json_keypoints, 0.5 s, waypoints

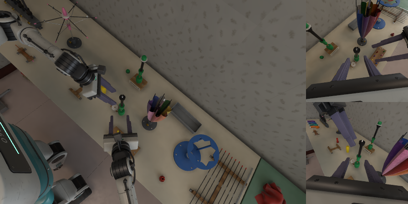R 446 -55 182, 47 69 -55, 83 -56 0, 60. L 474 42 217, 39 -35 -85, -55 -83 9, 55. Base. Camera 302 -236 935, 39 19 -90, 75 -63 19
{"right": {"points": [389.2, -137.4, 248.4, 412.8, -32.3, 182.1, 478.5, -77.2, 182.1]}, "left": {"points": [427.1, 84.1, 318.7, 453.7, 10.8, 220.1, 495.1, 72.8, 213.6]}, "base": [0.0, 0.0, 0.000]}

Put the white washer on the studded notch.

{"right": {"points": [389.1, -137.0, 248.0, 412.7, -32.0, 181.7, 478.4, -76.9, 181.7]}, "left": {"points": [444.5, 141.7, 137.5, 451.7, 56.4, 45.5, 516.0, 94.7, 45.5]}}
